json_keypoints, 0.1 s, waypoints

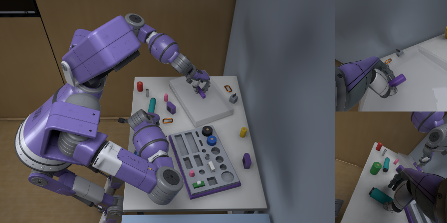R 277 84 54, 0 0 -100, 38 93 0, 43, tips 15 18 124, 24 76 125, 6 76 126, -10 40 66. L 524 323 67, 1 0 -100, -92 -39 0, 21, tips 15 -29 124, 23 -65 125, 6 -65 125, -10 -41 58. Base. Camera 350 -761 1141, 1 66 -75, 100 -1 0
{"right": {"points": [276.7, 84.0, 173.7, 265.1, 55.0, 53.6, 288.8, 113.3, 53.7], "thumb": [14.7, 17.9, 124.4], "index": [23.5, 75.7, 125.2], "middle": [6.0, 76.1, 125.5], "ring": [-9.9, 40.1, 65.8]}, "left": {"points": [522.9, 323.4, 186.5, 504.8, 315.0, 66.4, 542.5, 331.0, 66.6], "thumb": [14.7, -28.6, 124.2], "index": [23.4, -64.6, 125.4], "middle": [6.5, -64.6, 125.2], "ring": [-9.9, -41.4, 58.2]}, "base": [0.0, 0.0, 0.000]}

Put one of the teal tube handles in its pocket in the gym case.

{"right": {"points": [276.6, 84.5, 173.7, 264.7, 55.4, 53.8, 289.0, 112.8, 53.6], "thumb": [14.8, 17.6, 124.4], "middle": [5.9, 76.1, 125.5], "ring": [-9.9, 40.1, 65.9]}, "left": {"points": [524.0, 323.2, 186.1, 504.2, 314.7, 66.1, 543.1, 330.8, 66.0], "thumb": [14.9, -28.6, 124.2], "index": [23.4, -65.2, 125.4], "middle": [6.5, -65.8, 125.2], "ring": [-9.9, -40.4, 62.5]}, "base": [-0.2, 0.7, 0.000]}
